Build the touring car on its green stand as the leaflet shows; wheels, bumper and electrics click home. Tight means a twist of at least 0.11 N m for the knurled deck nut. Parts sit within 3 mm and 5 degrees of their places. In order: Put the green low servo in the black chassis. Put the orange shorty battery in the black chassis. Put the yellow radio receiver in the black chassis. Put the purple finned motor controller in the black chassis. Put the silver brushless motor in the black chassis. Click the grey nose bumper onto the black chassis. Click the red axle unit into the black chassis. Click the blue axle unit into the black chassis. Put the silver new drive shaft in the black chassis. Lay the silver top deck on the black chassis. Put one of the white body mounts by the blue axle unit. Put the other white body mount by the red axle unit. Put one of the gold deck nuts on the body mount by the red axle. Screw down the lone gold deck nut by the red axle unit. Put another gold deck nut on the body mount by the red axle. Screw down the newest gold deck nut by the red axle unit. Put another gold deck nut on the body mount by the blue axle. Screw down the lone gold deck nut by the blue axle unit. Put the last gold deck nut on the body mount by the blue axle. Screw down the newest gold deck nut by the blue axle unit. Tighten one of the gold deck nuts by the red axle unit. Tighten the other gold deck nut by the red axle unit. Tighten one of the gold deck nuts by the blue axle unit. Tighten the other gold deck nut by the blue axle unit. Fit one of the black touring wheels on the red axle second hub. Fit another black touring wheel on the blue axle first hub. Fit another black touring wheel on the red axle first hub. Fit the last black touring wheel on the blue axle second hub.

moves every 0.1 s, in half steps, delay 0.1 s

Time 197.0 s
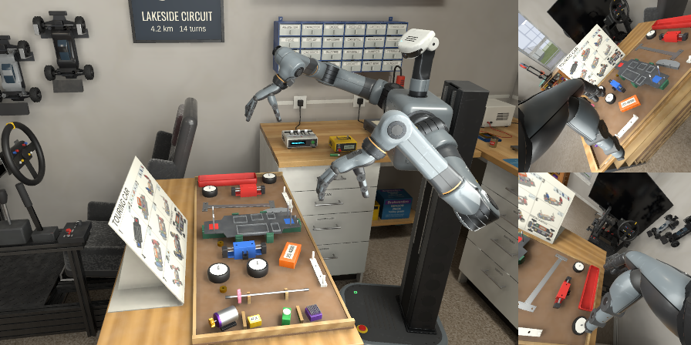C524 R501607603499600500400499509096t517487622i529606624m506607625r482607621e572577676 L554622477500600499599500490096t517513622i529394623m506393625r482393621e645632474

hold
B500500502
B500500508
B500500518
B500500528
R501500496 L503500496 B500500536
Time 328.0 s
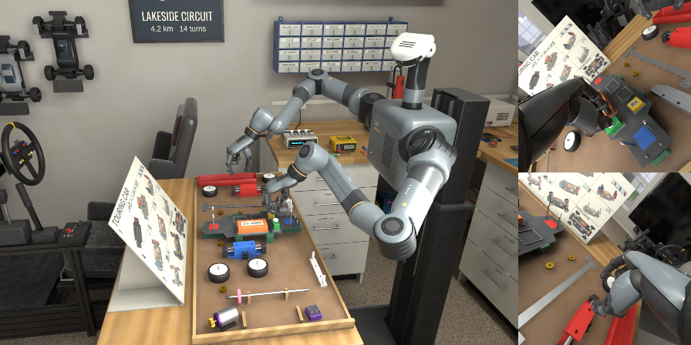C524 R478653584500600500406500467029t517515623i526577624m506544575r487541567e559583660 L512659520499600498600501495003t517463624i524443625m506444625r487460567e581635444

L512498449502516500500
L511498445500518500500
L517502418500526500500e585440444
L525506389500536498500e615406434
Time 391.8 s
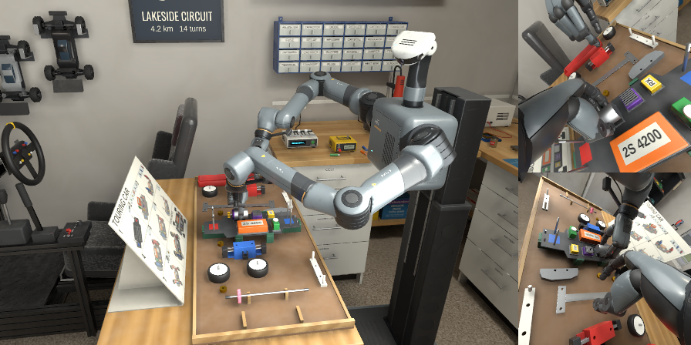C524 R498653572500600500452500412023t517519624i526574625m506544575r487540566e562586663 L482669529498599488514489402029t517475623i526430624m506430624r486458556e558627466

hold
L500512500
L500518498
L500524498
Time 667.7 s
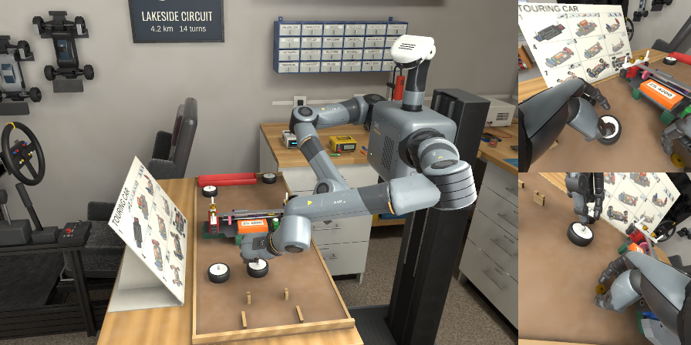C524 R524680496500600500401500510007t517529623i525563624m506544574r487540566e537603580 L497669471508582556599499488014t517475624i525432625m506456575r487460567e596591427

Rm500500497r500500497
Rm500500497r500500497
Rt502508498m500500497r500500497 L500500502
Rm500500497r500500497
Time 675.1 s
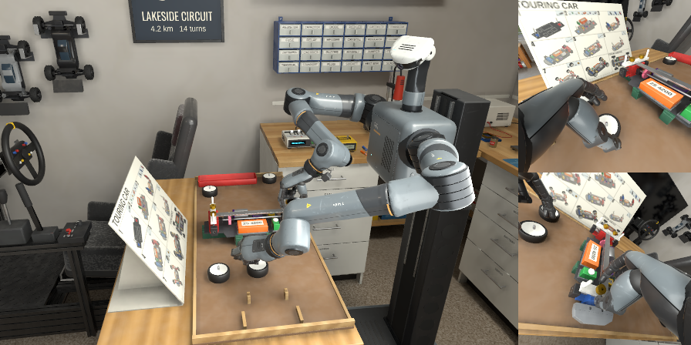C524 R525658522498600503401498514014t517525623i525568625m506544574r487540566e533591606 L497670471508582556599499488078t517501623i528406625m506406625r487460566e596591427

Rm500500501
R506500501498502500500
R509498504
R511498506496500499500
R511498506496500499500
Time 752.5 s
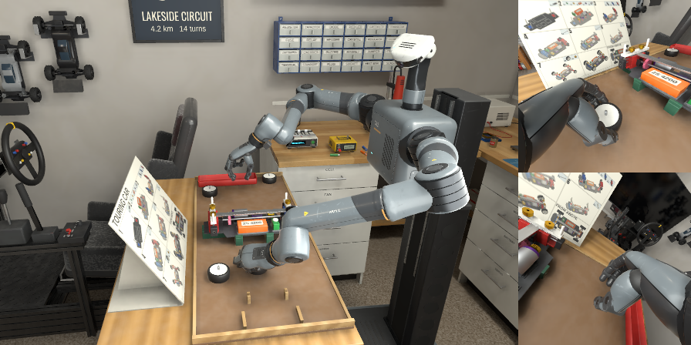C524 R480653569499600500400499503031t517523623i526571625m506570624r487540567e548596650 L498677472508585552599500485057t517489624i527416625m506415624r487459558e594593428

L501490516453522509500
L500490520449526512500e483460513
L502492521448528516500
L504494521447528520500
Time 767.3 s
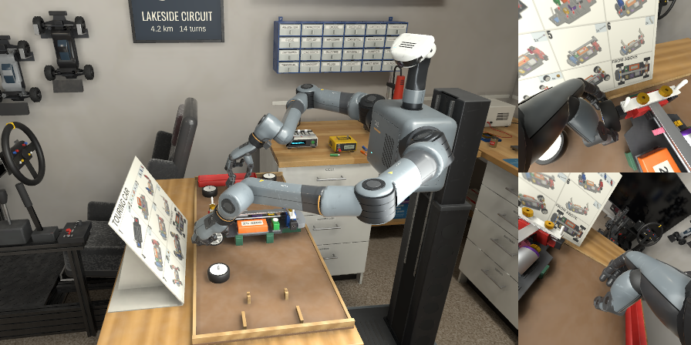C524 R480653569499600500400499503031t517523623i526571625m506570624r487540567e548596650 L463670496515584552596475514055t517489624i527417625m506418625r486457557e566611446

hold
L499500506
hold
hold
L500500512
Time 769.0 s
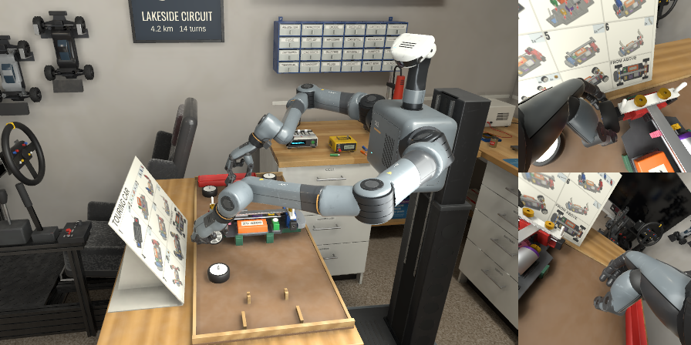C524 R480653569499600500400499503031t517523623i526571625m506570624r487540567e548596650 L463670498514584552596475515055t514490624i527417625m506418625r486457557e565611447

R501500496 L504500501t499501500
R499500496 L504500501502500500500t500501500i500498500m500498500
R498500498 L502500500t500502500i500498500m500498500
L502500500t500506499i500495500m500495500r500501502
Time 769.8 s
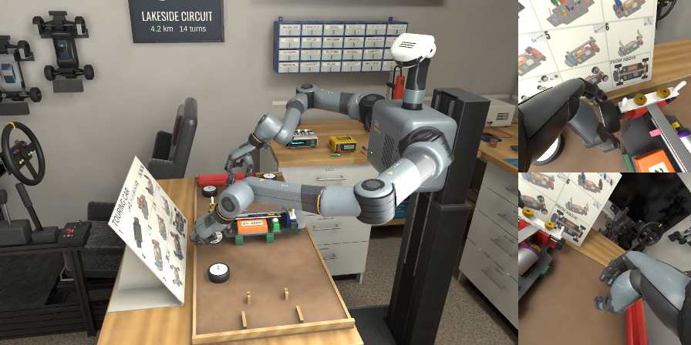C524 R480653569499600500400499503031t517523623i526571625m506570624r487540567e548597650 L463670498514584553596475514078t515500623i528406625m506405625r487459562e566611446

Lt501499500i500503500r500500504
R502498502 L500500502t501499500
L499500504
R502500502
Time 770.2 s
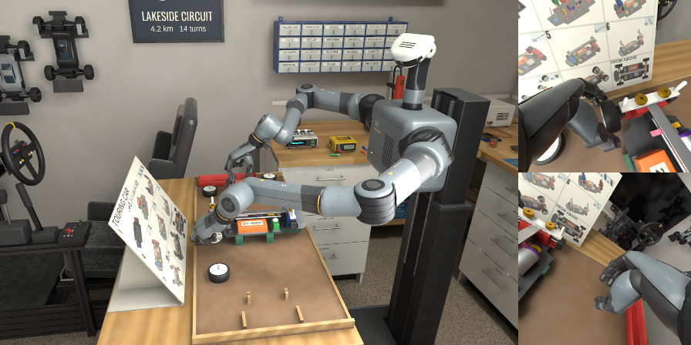C524 R480653569499600500400499503031t517523623i526571625m506570624r487540567e548597650 L463670498514584553596475514074t517499623i528408625m506408625r487460566e566611446

hold
hold
R503490505500504500500t500505500i500495500m500495500 L499488494
R505484513500510500500t500510500i499490500m500490500 L497476485t500502500i500498500m500498500
R516486532500522500500t500504500i500498500m500498500r500500499 L496464481e501478494
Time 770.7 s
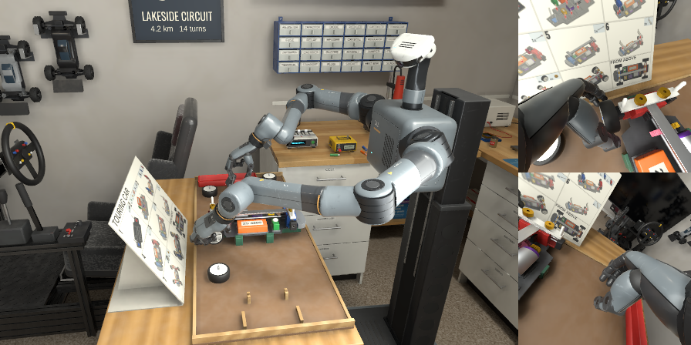C524 R480652569499600500400499504030t517524623i526570625m506570624r487540567e548596650 L463669497514584553596475514073t517498623i528409625m506408625r487460566e566611446

R529494551500538500500t500500501i500499500m500499500r500499500 L498460477500498502500i500498500m500498500
R539504571500552500500t500503500i500497500m500497500r500499500 L508466463500492508500
R546512585500560498500r500500501 L518480440501486515500
R549518590502564498500t500503500i500499500m500499500r500501500e527494526 L526498411502478523500
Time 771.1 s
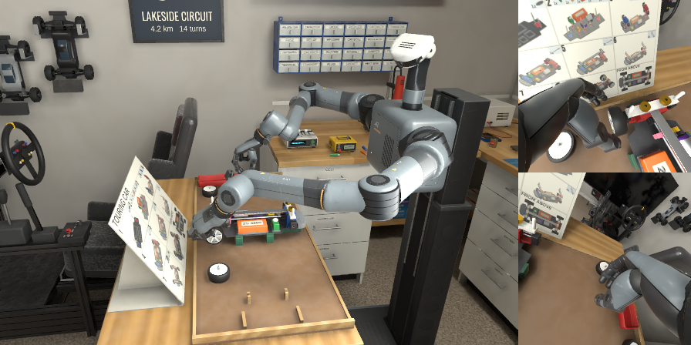C524 R486651580499600499404499529020t517528624i525565625m506565625r487540567e552595655 L463662492511584553596477517077t517500623i528407625m506406625r487460566e568607443

R549520591502566498500t501509498i500496499m500496499r500501498e528494524 L531512396500474529500
R549524591502568500500t500501500i500499500m500499500r500500499e531496529 L530526404501476527500
R548528593500568500500t500505499i500496499m500497499 L526536424502480521500
R547532593500568498500t499497501i500500501m500500501r500500501 L515536456502488513500
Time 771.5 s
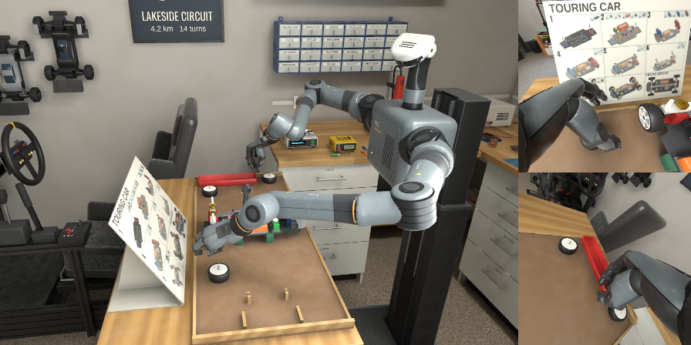C524 R496655599499600499429500571008t517536623i525561624m506560624r487541566e559594661 L468663472486584553594495533077t517500623i528406625m506406625r487460566e584606432

R547534591500566498500 L506530483499494506500
R543536582502558498500i500501500 L501516494
R535538568502548498500t500499500
R524534544500532498500 L500500500
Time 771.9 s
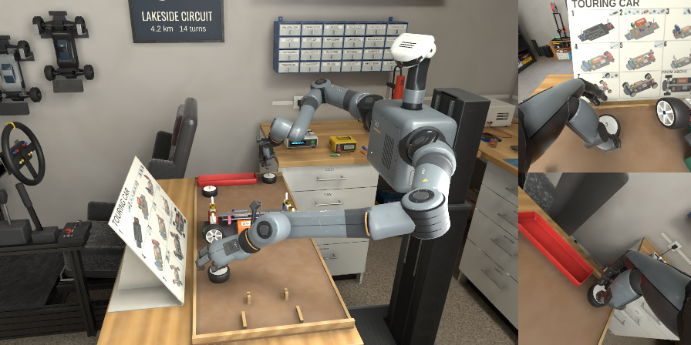C524 R505662618499600499469500595010t516533624i525560625m506560625r487540566e566594666 L470670466478583552592500538077t517500623i528406625m506406625r487460566e589610430

R512526523500516498500m500500499
R503516507
R500506500
hold
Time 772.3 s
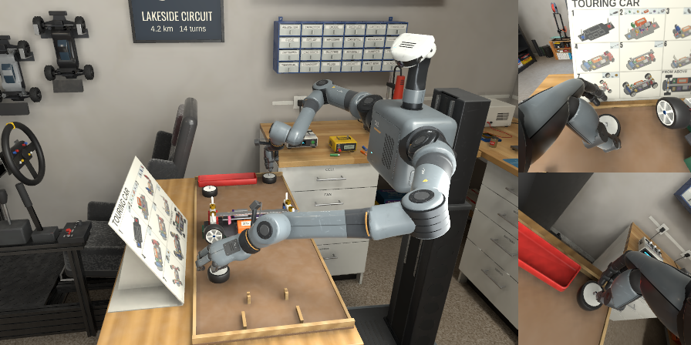C524 R509668624499600500484500599010t517533623i525561624m506560624r487541566e568596668 L470670466478583552592500538077t517500623i528406625m506406625r487460566e589610430

hold
R500500500500502500500 L502514500
R500500500 L502530498502500500500
L502538498
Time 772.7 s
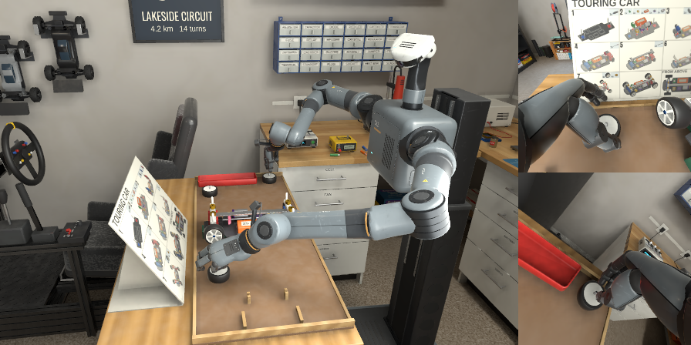C524 R509668624500600500484500599010t517533623i525561624m506560624r487541566e568596668 L470670466478583552592500538077t517500623i528406625m506406625r487460566e589610430

L500536498
L500528498
L502522500
L500512500
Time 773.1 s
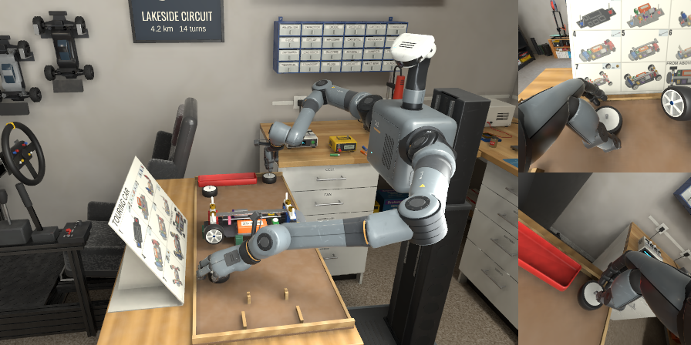C524 R509668624500600500484500599010t517533623i525561624m506560624r487541566e568596668 L470678466478582553592500538077t517500623i528406625m506406625r487460566e589614431

L500504500
L500500500
Lt500495500i500502500m500503500
Lt500490500i499508500m500508500
Lt500486500i499511500m500512500
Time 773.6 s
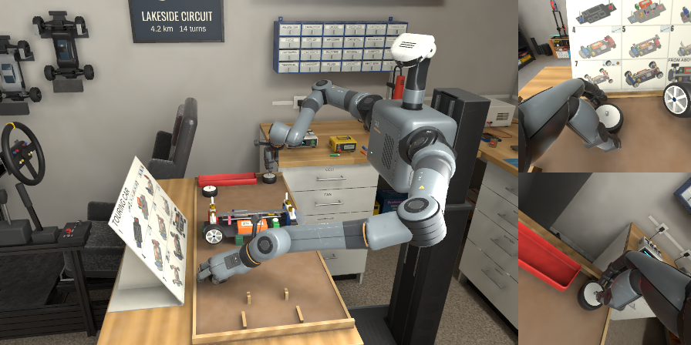C524 R509668624500600500484500599010t517533623i525561624m506560624r487541566e568596668 L470680466478582553592500538076t517499623i528407625m506407625r487460566e589616431

Lt500494500i499511500m500512500
Lt500495500i500504500m500505500
Li500501500m500501500
Lt501486500i500502500m500502499r500500498
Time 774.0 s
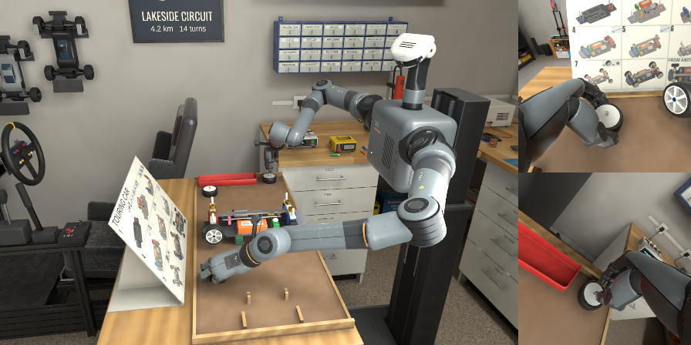C524 R509668624500600500485500599010t517533623i525561624m506560624r487541566e568596668 L470680466478582553592500538059t517492623i527416625m506417625r487460566e588616431

Lt501480499i500506500m500506499r500500497
Lt501480498i499508499m500508498
Li499510499m500510498r500500497
Lr500500497
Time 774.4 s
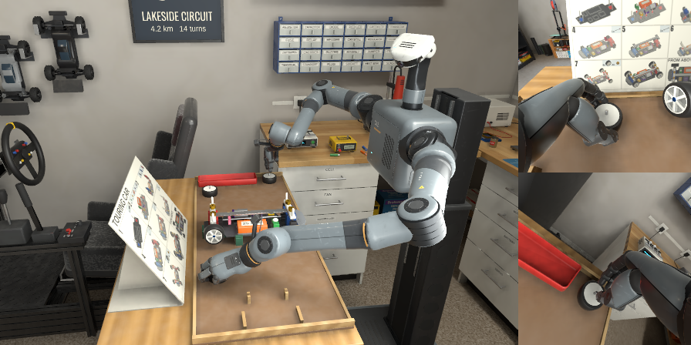C524 R509668624500600500485500599010t517533623i525561624m506560624r487541566e568596668 L470680466478582553592500538057t517489624i527415625m506415624r487460564e588616431

hold
Lt501481498r500500497
L500498500
L500488500
L502476500496500499500m500510499r500499498
L506468499485502495500
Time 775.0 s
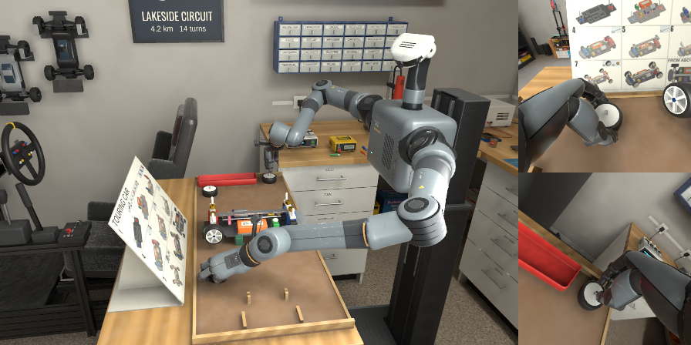C524 R509668624500600500484500599010t517533623i525561624m506560624r487541566e568596668 L470679466478582553592500538057t516489624i527415624m506415624r487460559e589615431

L514470501473504491500
L522476502458508483500r500499499e492464498
L528480502447510479500e481458502
L530484502441510478500e476470507
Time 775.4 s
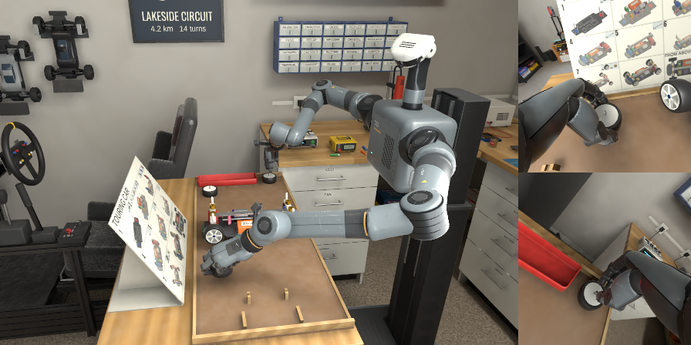C524 R509668624500600500484500599010t517533623i525561624m506560624r487541566e568596667 L473673465485592536593501536056t516489624i527416624m506415625r487459558e588609430

L533490500437510477500r500499499e473482511
L535494501435512479500
L534500503435512479500
L534502503435512481500
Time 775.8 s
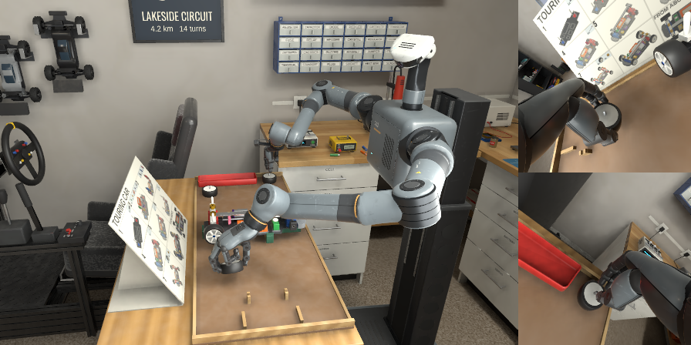C524 R509668624500600500485500599010t517533623i525561624m506560624r487541566e568596668 L481671463501600492596501528056t516489624i527416624m506415625r486457557e583605432

L534506503434512483500
L536510503434510485500
L535514501434510485500e459512531
L530518502442510486500e463512529
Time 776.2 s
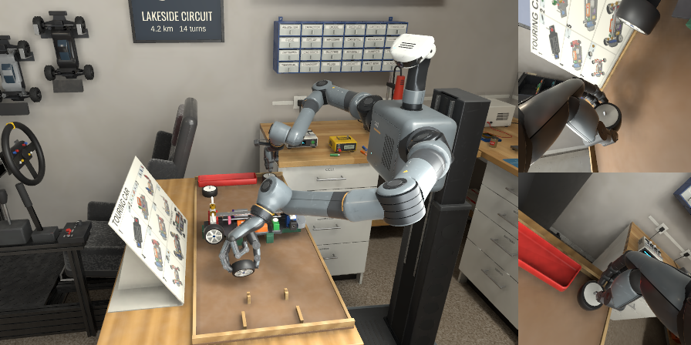C524 R509668624500600500485500599010t517533623i525561624m506560624r487541566e568596668 L488671462510584447598501520056t516489624i527416624m506415625r486457557e576606437

L524520501453508491500
L518524500469504494500
L510522500484502497500
L504514501494502499500
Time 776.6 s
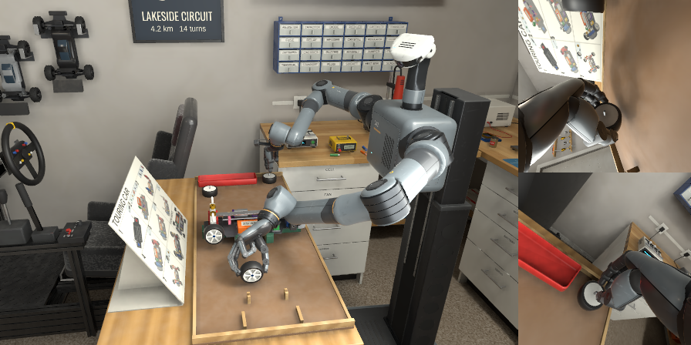C524 R509668624500600500484500599010t517533623i525561624m506560624r487541566e568596668 L494674461511560421599500514056t516489624i527416624m506415625r486457557e570609442

L502506500498500500500
hold
hold
hold
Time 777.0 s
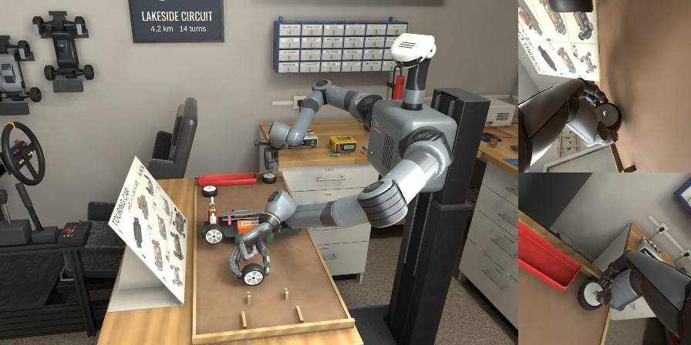C524 R509668624500600500484500599010t517533623i525561624m506560624r487541566e568596668 L494676461511557419599500514056t516489624i527416624m506415625r486457557e569611443

Lt501490499i500504500m500505499
Lt501500500i500501500m500501500
Lt500501500i500499500m500499500
Lt500501500i500498500m500498500
Lt500501500i500497500m500497500
Lt500502500i500497500m500497500
Lt500509500i501493500m500492500r500501504
Lt500509500i501493500r500501505
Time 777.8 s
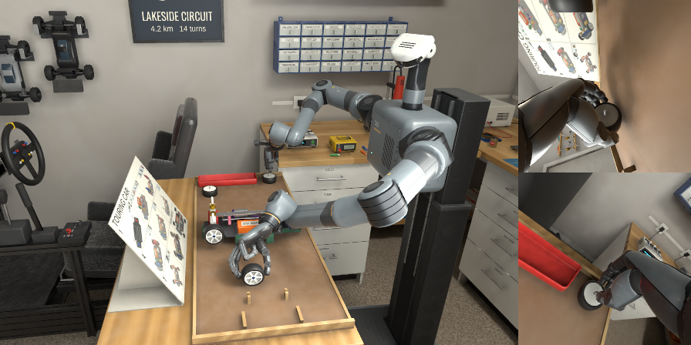C524 R509668624500600500485500599010t517533623i525561624m506560624r487541566e568596668 L494676461511557419599500514062t516491624i527413624m506412625r486457557e569611443

Lm500496500r500501505
Li500498500m500499500r500501505
Lr500501505
Lr500501504
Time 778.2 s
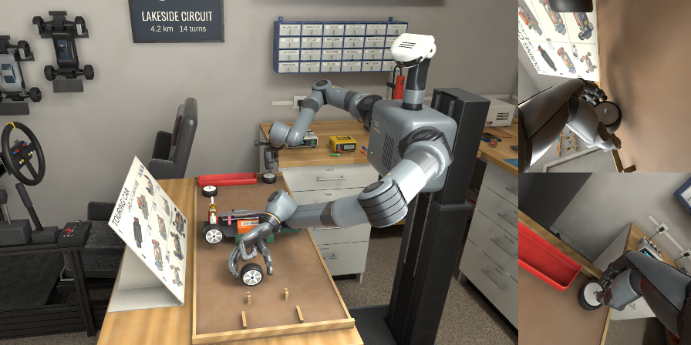C524 R509668624500600500485500599010t517533623i525561624m506560624r487541566e568596668 L494676461511557419599500514077t516500624i528406625m506406625r487459562e569611443

hold
Lr500500501
hold
L500500498504500501500t501498500i500502500m500501500
L500500498510500502500t501492501i500505501m500504500r500500499
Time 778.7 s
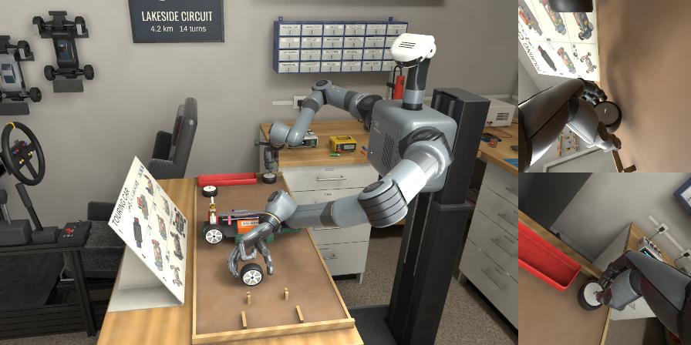C524 R509668624500600500485500599010t517533623i525561624m506560624r487541566e568596668 L494676461511558419599500514078t516500624i528406625m506406625r487460566e569611443

L501498496522500504500t500497500i500503500m500502500r500500501
L500494492536500505500t500501500i500499500
L500494488548500506500i500498500m500499500r500500501
L500494488560500508500e560466457
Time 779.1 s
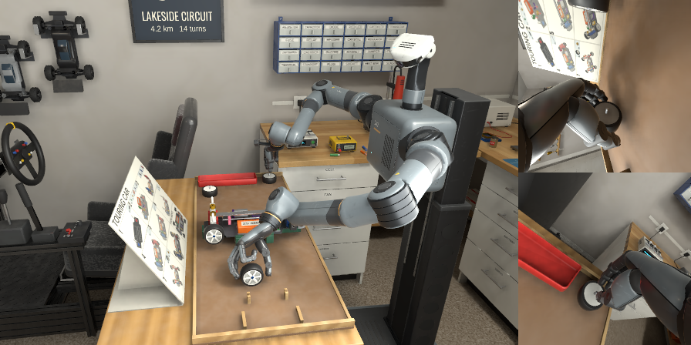C524 R509668624500600500485500599010t517533623i525561624m506560624r487541566e568596668 L494676460509576436599499514074t517498624i528408625m506408625r487460567e577608436

L501494486565500511500e572460455
Re500494500 L501494486567500511500e575466462
L501496486567500510500e568470467
L499496484567500510500e559470479
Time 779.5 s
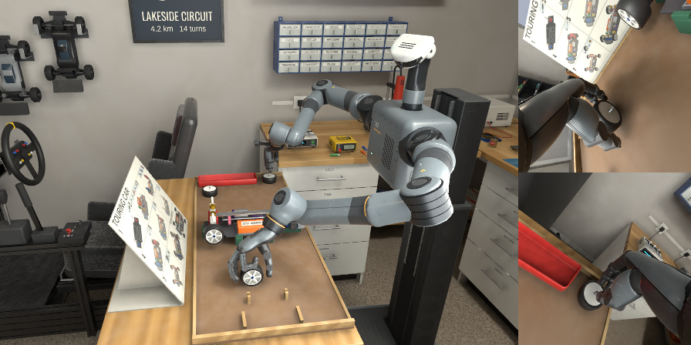C524 R509668624499600500484500599010t517533623i525561624m506560624r487541566e568596667 L494676459504596473599500514075t517499624i528407625m506408625r487460567e588602430

L500498482567500511500
L499500484567500511500
L501502484564500509500
L499502485555500509500
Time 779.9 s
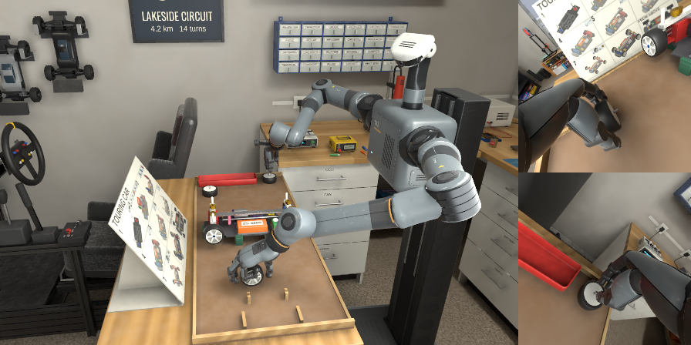C524 R509668624500600500484500599010t517533623i525561624m506560624r487541566e568595667 L494676458497596527599499513075t517499624i528407625m506408625r487460567e601596425

L498502489542498506500
L500500492528498504500
L501500496516500503500
hold
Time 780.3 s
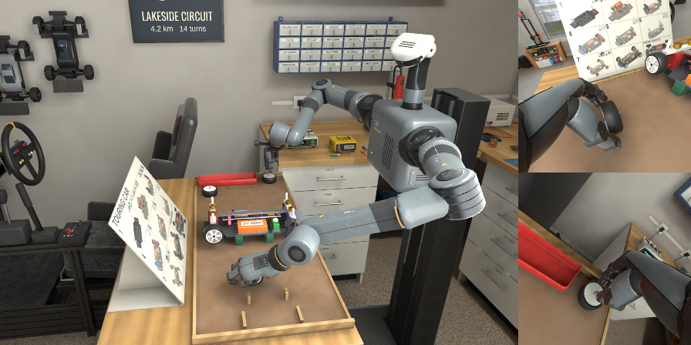C524 R509668624500600500484500599010t517533623i525561624m506560624r487541566e568595667 L494676456493588548599500514075t517499624i528407625m506408625r487460567e601595425

L500500500502500500500
hold
hold
hold
L501500504500498498500
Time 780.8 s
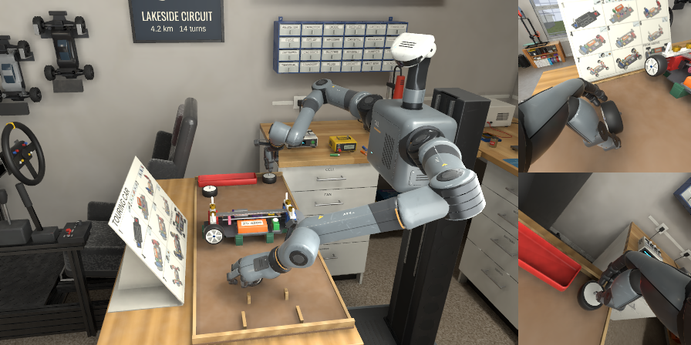C524 R509668624500600500484500599010t517533623i525561624m506560624r487541566e568595667 L493676456493587549599500514075t517499624i528407625m506408625r487460567e601595425

L501500506t500498500i500501500m500503500
L501498504t500493500i499507500m500508500
Lt500489500i499511500m500512500
Lt500489500i499510500m500512500
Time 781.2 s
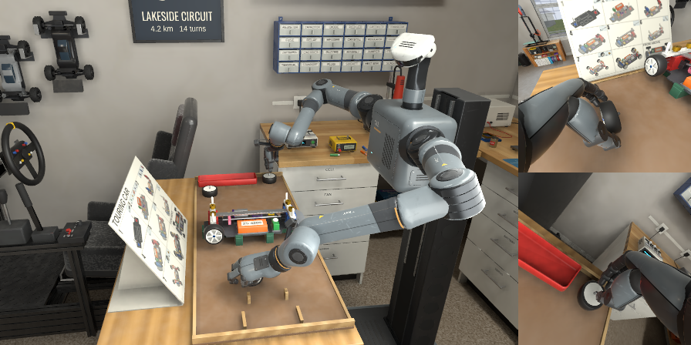C524 R509668624500600500484500599010t517533623i525561624m506560624r487541566e568595667 L494676457493587549599499515071t517497624i528409625m506410625r487460567e601595425

Lt500490500i499510500m500510500
Lt500494500i500502500m500503500r500500499
Lt501477497i499509499m500509497r500500497
Lt503460492i499516498m500516495
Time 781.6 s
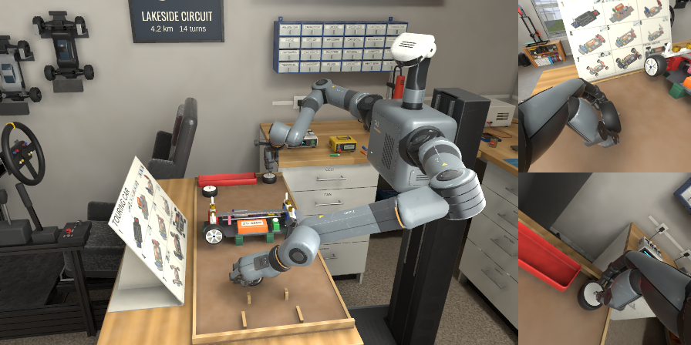C524 R509668624500600500484500599010t517533623i525561624m506560624r487541566e568595667 L494676457493587549599500515058t517492624i527417625m506418625r487460567e601595425

Lt504457489i499520497m500520494r500500497
Lt505456488i498523496m500523494r500500497
Li498524496r500500497
Lr500500497
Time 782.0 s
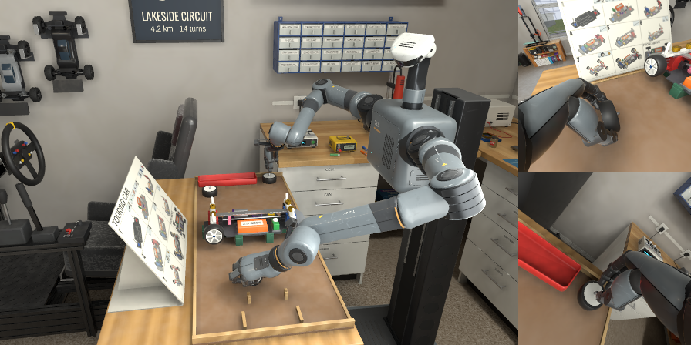C524 R509668624500600500484500599010t517533623i525561624m506560624r487541566e568595667 L494676457493587549599500515055t516489624i527417625m506418624r487459563e601595425

Lr500500497
L500498500
L500488500r500499497
L502474502
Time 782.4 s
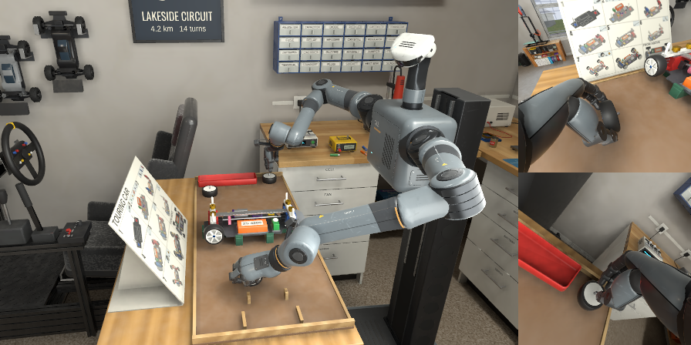C524 R509668624500600500484500599010t517533623i525561624m506560624r487541566e568595667 L494676457493587549599499515055t516489624i527417625m506418624r487459559e601595425

L512466513500498502500
L523464525499498506500r500499499
L537474540498500508500
L547484550500502508500
